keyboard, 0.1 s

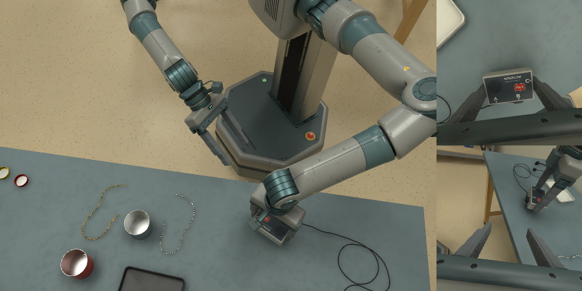R 23 988 507, 54 68 -50, -55 -17 -82, 82. L 121 1039 306, 0 100 -1, -80 1 60, 100. Camera 1089, -2 88 47, 100 2 0

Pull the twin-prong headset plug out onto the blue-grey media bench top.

R> d1 f8 s11 e3 l3 L> a8 f3 w9 e3 x10
